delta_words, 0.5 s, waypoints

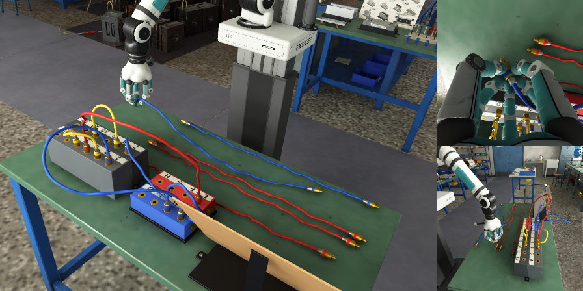R -249 641 1169, -7 100 -3, 25 -2 -97, 14, tips 0 -22 144, 16 -6 147, 8 10 145, -7 8 145, -12 -5 146. Base. Camera 798, 4 57 82, 100 -6 0

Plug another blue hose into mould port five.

R left 85 up 28 near 53 tipnear 24 cw 17 tipright 14 close 14t500501500i483508489m492492493r508490492l515507490 B500500500
